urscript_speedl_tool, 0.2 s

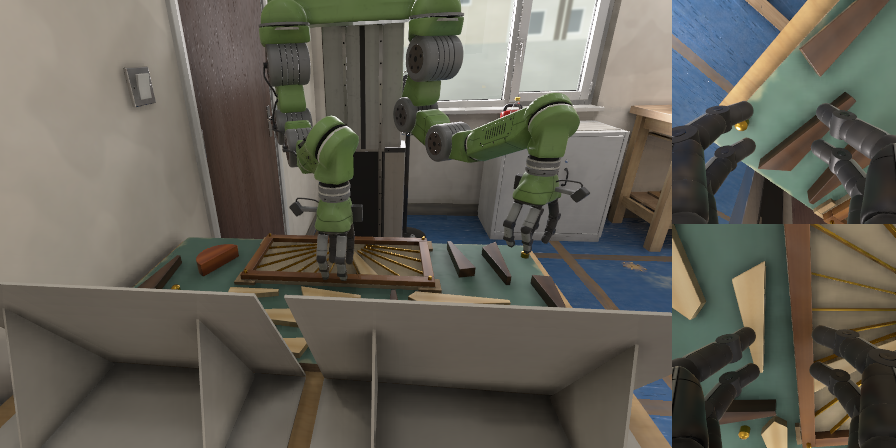R -12 394 670, 0 100 0, 21 0 98, 47, tips 19 -31 147, 18 32 146, -18 31 147, -18 -31 147. L 401 377 724, 1 100 0, -82 0 -57, 53, tips 18 35 146, 18 -34 146, -18 -34 146, -18 34 147. Base. Camera 472, -2 41 91, 100 4 0

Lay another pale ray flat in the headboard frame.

speedl(in_tool([0.002, 0.001, -0.002, 0.00, -0.01, -0.02]), a=5) # right
rq_move(159) # right
set_thumb([0.000, 0.000, 0.000]) # right
set_index([0.000, 0.000, 0.000]) # right
set_middle([0.000, 0.000, 0.000]) # right
set_ring([0.000, 0.000, 0.000]) # right
speedl(in_tool([-0.003, 0.002, -0.002, 0.01, -0.01, 0.00]), a=5) # left
rq_move(147) # left
set_thumb([0.000, 0.000, 0.000]) # left
set_index([0.000, 0.000, 0.000]) # left
set_middle([0.000, 0.000, 0.000]) # left
set_ring([0.000, 0.000, 0.000]) # left
set_base([0.137, -0.113, 0.00])
